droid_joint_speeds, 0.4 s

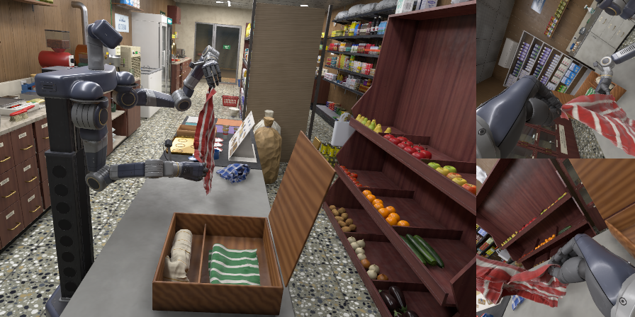R joints 98 -15 -78 112 53 -65 16, 497 -91 237, 31 92 -24, 95 -31 1, 0, tips 15 39 125, 21 51 126, 3 48 126, -13 47 122, -27 49 110. L joints 32 89 -27 69 111 -98 -56, 504 122 550, 30 -48 -82, 23 88 -43, 0, tips 12 -41 124, 20 -50 126, 5 -48 126, -12 -47 121, -28 -49 109. Torso joints 629. Base. Camera 584 -1406 745, 4 94 -33, 100 -2 8

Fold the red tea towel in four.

[-0.31, 1.04, -0.19, -0.02, 0.39, 0.50, 0.48, 1.00, 0.000, 0.000, 0.000, 0.000, 0.000, 0.000, 0.000, 0.000, 0.000, 0.000, 0.000, 0.000, 0.000, 0.000, 0.000, 0.05, -0.14, -0.01, 0.15, -0.03, 0.04, -0.01, 1.00, 0.000, 0.000, 0.000, 0.000, 0.000, 0.000, 0.000, 0.000, 0.000, 0.000, 0.000, 0.000, 0.000, 0.000, 0.000, 0.001, 0.000, 0.000, 0.000]
